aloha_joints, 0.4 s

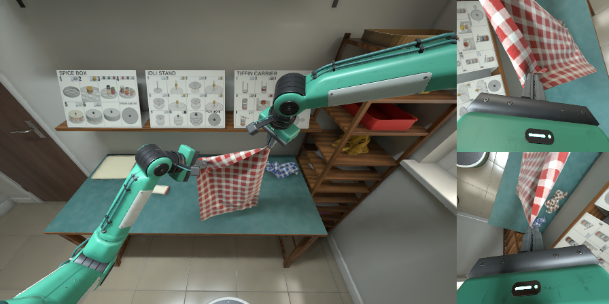R joints 131 33 -124 116 97 -63 127, 560 -139 1331, 33 0 -94, 73 63 25, 2. L joints 28 23 -25 128 38 -89 100, 558 98 1231, 56 -48 -67, -54 40 -74, 2. Torso joints 878. Base. Head 0 42. Camera 139 0 1676, 74 0 -67, 0 -100 0
[0.480, 0.397, -0.433, 2.229, 0.670, -1.547, 1.747, 0.02, 2.279, 0.577, -2.165, 2.030, 1.696, -1.102, 2.215, 0.02, 0.878, 0.000, 0.000, 0.000, 0.000, 0.733]

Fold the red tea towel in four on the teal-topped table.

[0.567, 0.320, -0.351, 2.166, 0.814, -1.719, 1.945, 0.00, 2.245, 0.574, -2.169, 1.949, 1.824, -1.152, 2.219, 0.00, 0.879, 0.000, 0.000, 0.000, 0.000, 0.733]
